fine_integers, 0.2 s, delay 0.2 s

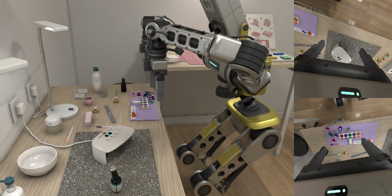R 381 -133 933, 0 0 -100, 0 100 0, 110. L 423 231 966, 0 0 -100, 0 100 0, 110. Base. Camera 601 1035 1314, -16 -89 -42, -98 18 0
38076,-13321,93273,-5,31415,20,11000,42343,23050,96616,3,-31400,-11,11000,0,0,0

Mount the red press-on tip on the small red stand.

38071,-13312,93276,-4,31418,3,11000,42328,23058,96623,4,-31416,-1,11000,-3,-1,-2075
